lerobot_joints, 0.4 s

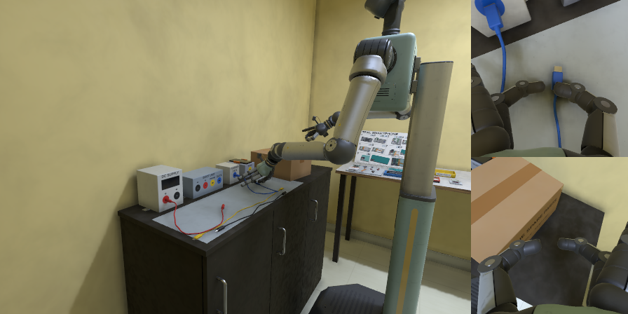R joints -28 53 6 128 -27 -29 134, 493 -303 1062, 75 25 -61, 46 -86 21, 21, tips 0 -20 129, 23 102 129, 0 18 131, -23 103 129. L joints 3 26 -27 96 -17 -49 117, 563 175 876, 58 -13 -81, -39 -91 -13, 10, tips 0 15 129, 23 -102 130, 0 -13 131, -23 -103 129. Torso joints 924. Base. Camera -95 1273 1270, 58 -79 -20, -81 -59 1
{"right_j1.pos": -28.2, "right_j2.pos": 53.4, "right_j3.pos": 6.4, "right_j4.pos": 128.3, "right_j5.pos": -26.9, "right_j6.pos": -29.3, "right_j7.pos": 133.6, "right_grip.pos": 17, "right_thumb_x.pos": 0.0, "right_thumb_y.pos": -20.2, "right_thumb_z.pos": 129.1, "right_index_x.pos": 23.0, "right_index_y.pos": 102.4, "right_index_z.pos": 129.4, "right_middle_x.pos": 0.0, "right_middle_y.pos": 18.5, "right_middle_z.pos": 131.1, "right_ring_x.pos": -23.0, "right_ring_y.pos": 102.5, "right_ring_z.pos": 129.0, "left_j1.pos": 3.4, "left_j2.pos": 26.1, "left_j3.pos": -27.5, "left_j4.pos": 95.6, "left_j5.pos": -16.9, "left_j6.pos": -49.4, "left_j7.pos": 117.4, "left_grip.pos": 8, "left_thumb_x.pos": 0.0, "left_thumb_y.pos": 14.8, "left_thumb_z.pos": 128.7, "left_index_x.pos": 23.0, "left_index_y.pos": -101.5, "left_index_z.pos": 130.2, "left_middle_x.pos": 0.0, "left_middle_y.pos": -13.4, "left_middle_z.pos": 131.0, "left_ring_x.pos": -23.0, "left_ring_y.pos": -102.7, "left_ring_z.pos": 128.9, "t1.pos": 924.4, "forward.pos": 0.0, "left.pos": 0.0, "turn_left.pos": 0.0}

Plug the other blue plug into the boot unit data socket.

{"right_j1.pos": -28.2, "right_j2.pos": 53.4, "right_j3.pos": 6.3, "right_j4.pos": 128.2, "right_j5.pos": -26.9, "right_j6.pos": -29.3, "right_j7.pos": 133.6, "right_grip.pos": 17, "right_thumb_x.pos": 0.0, "right_thumb_y.pos": -20.1, "right_thumb_z.pos": 129.2, "right_index_x.pos": 23.0, "right_index_y.pos": 102.5, "right_index_z.pos": 129.6, "right_middle_x.pos": 0.0, "right_middle_y.pos": 18.0, "right_middle_z.pos": 131.2, "right_ring_x.pos": -23.0, "right_ring_y.pos": 102.3, "right_ring_z.pos": 129.3, "left_j1.pos": 3.5, "left_j2.pos": 25.9, "left_j3.pos": -27.8, "left_j4.pos": 94.9, "left_j5.pos": -16.2, "left_j6.pos": -48.7, "left_j7.pos": 117.0, "left_grip.pos": 8, "left_thumb_x.pos": 0.0, "left_thumb_y.pos": 14.7, "left_thumb_z.pos": 128.8, "left_index_x.pos": 23.0, "left_index_y.pos": -103.3, "left_index_z.pos": 129.2, "left_middle_x.pos": 0.0, "left_middle_y.pos": -14.0, "left_middle_z.pos": 131.4, "left_ring_x.pos": -23.0, "left_ring_y.pos": -102.3, "left_ring_z.pos": 128.4, "t1.pos": 924.4, "forward.pos": 0.0, "left.pos": -0.1, "turn_left.pos": 0.0}
